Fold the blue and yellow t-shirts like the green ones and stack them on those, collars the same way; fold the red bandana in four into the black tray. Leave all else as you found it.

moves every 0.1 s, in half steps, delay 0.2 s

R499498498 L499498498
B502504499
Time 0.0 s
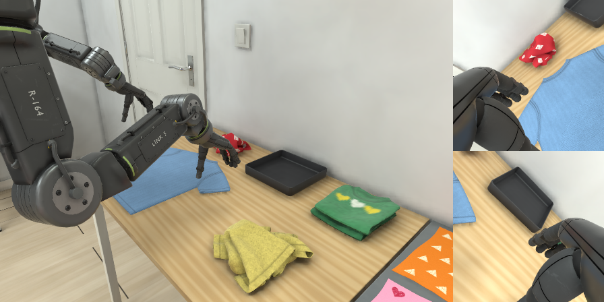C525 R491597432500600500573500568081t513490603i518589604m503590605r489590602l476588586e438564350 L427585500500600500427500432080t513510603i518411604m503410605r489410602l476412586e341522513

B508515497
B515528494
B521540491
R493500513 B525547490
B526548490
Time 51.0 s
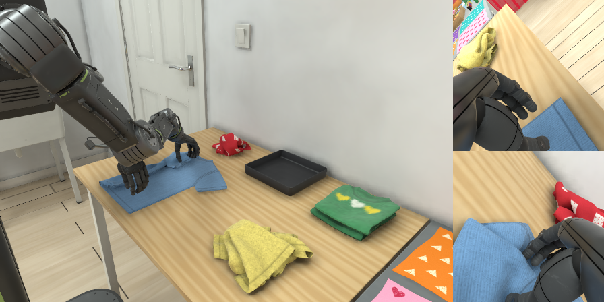C525 R459635526500600500563500578042t512512604i518567606m504567605r490567602l477569592e441580433 L428626455500600500433500574029t513482604i518439605m503439605r490439602l477437592e374563534

hold
R501500497
R502500499
hold
hold
R499498498
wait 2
R499498496t501502500i500498500m500499500r500499500
Rt501504500r500494500l500495500
R496500495t501511499i500494499m500497500l500494500
R496500495t500504500i500495500m500495500r500496500l500497500
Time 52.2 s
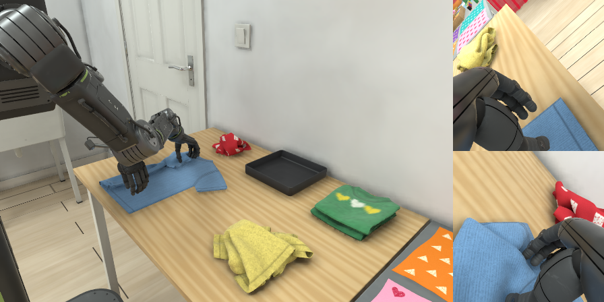C525 R459635526500600500563500578041t512513604i518567606m504567605r490567602l477569592e442580433 L428626455500600500433500574029t513482604i518439605m503439605r490439602l477437592e374563534

R496500493t500504500i500495500m500495500r500497500l500496500
Rt500502500i500496500m500495500r500495500l500496500
R496498495t500503500i500495500m500495500
R496498495i500494500m500495500r500494500l500496500
R496498495t500503500m500495500l500495500
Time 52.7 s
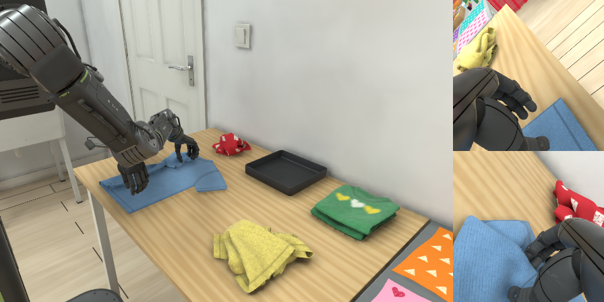C525 R459636525500600500563500578028t513520604i518560605m504561605r490560602l477562592e441581432 L428626455500600500433500574029t513482604i518439605m503439605r490439602l477437592e374563534

R496500495i500494500m500495500r500495500l500495500
R496500495t500503500m500495500l500495500
R496500493t499503500i500495500m500495500r500495500l500494500
Rt499503500m500495500
R496500493t500504500i500495500m500495500r500495500l501494500
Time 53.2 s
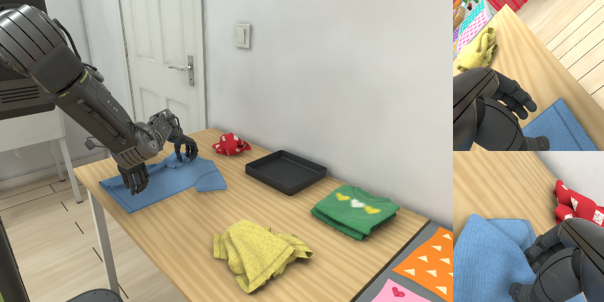C525 R458636525500600500563500578016t513524604i518552606m504553605r490552602l476555592e441581431 L428626455500600500433500574029t513482604i518439605m503439605r490439602l477437592e374563534

Rt500504500i500494500m500495500r500494500l501494500
R496500495t500504500i500494500m500495500r500494500l500494500
R497498497t500504500i500493499m500495500r500494500l500494500
Rt500504500i500493498m500495500r500494499l500494499
R498490501t500505500m500494500r500495499l500495499
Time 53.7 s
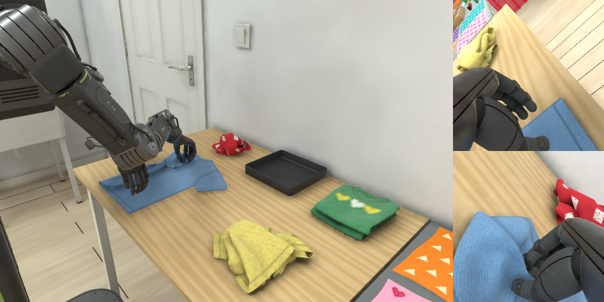C525 R457636524500600500563500578004t513529604i518545606m504546606r490545603l477547592e441582430 L428626455500600500433500574029t513482604i518439605m503439605r490439602l477437592e374563534

R497484503t500506500m500494500
R496476508t500507500m500495499
R496474508t501511496i499495498m500496497
R497472509t502521492i498489496m501493496
R497474509t503528487i498485493m501491494
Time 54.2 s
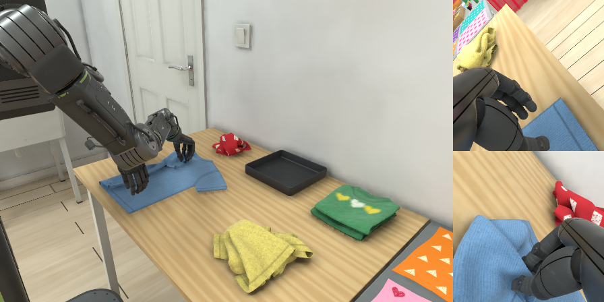C525 R457634524500600500563500578000t512529606i518541605m503541607r490538602l476540591e441581431 L428626455500600500433500574029t513482604i518439605m503439605r490439602l477437592e374563534

R496480508t503527488m501491495
R497488503
hold
hold
hold
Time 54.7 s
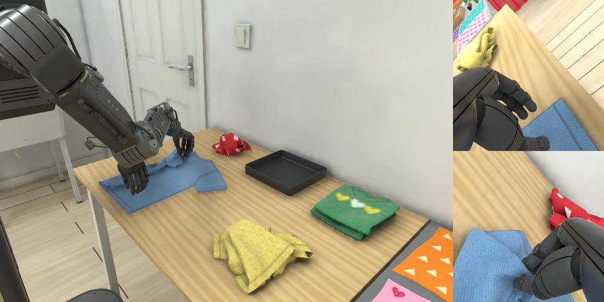C525 R457630526500600500563500578000t512531605i517541605m505541606r490538602l476540591e442580432 L428626455500600500433500574029t513482604i518439605m503439605r490439602l477437592e374563534

R495488506496500495500
R490478514491500492500e508480531
R486470521488500489500e514468544
R485468526488500487500e515460550
R483466526488500487500e514456552
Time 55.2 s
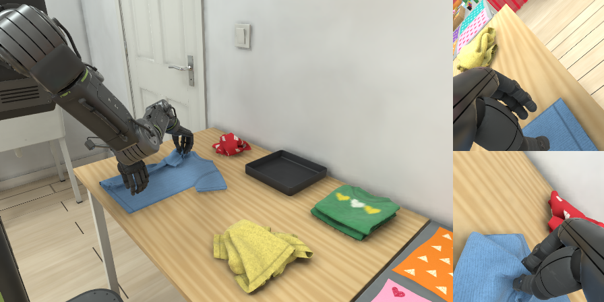C525 R456628527502600497563501578000t512531605i517541605m506541606r490538602l476540591e442580434 L428626455500600500433500574029t513482604i518439605m503439605r490439602l477437592e374563534

R482466524485500486500e511454555
R484466524485500486500e508452554
R484468524486500488500e503452556
R488468523486500488500e499452551
R489468520488500487500e494456548
